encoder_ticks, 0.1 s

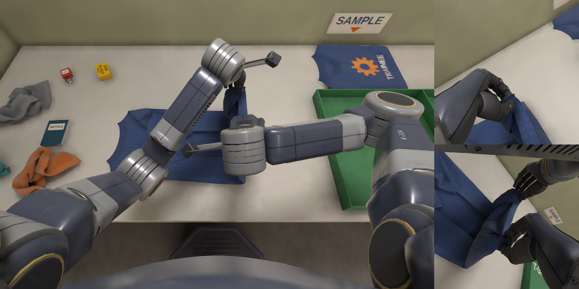R joints 20 66 -97 124 29 -115 90, 359 -72 182, 0 -21 -98, 100 -1 1, 2, tips 16 42 123, 21 60 126, 4 58 125, -12 52 122, -28 54 109. L joints -15 41 -26 82 1 -84 44, 553 -72 183, 0 -21 -98, -100 0 0, 5, tips 17 -41 122, 20 -61 125, 5 -59 125, -13 -56 122, -28 -57 109. Torso joints 639. Base. Head 0 62. Camera 98 -3 681, 47 0 -88, 0 -100 0
2277,2796,943,3463,2377,742,3067,2,16,42,123,21,60,126,4,58,125,-12,52,122,-28,54,109,1875,2519,1757,2980,2065,1089,2554,5,17,-41,122,20,-61,125,5,-59,125,-13,-56,122,-28,-57,109,639,0,0,2048,2048,2754

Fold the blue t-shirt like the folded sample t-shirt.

2277,2796,943,3463,2377,741,3067,0,18,62,113,21,45,121,4,51,122,-12,52,122,-28,54,109,1874,2520,1757,2978,2064,1090,2555,0,17,-59,114,20,-48,120,5,-53,122,-13,-55,121,-28,-57,109,639,2,60,2048,2048,2754
